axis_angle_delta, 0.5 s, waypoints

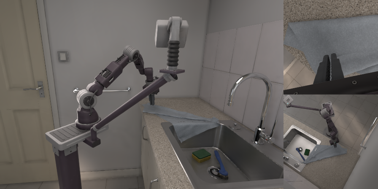R 638 -35 971, 25 4 -97, 15 -99 0, 6. Camera -315 -684 1359, 76 60 -27, 62 -78 2

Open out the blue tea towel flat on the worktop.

position: -0.5 -0.9 -4.3; rotation: 0.18 -0.21 -0.96 0.3; gripper: 2.4
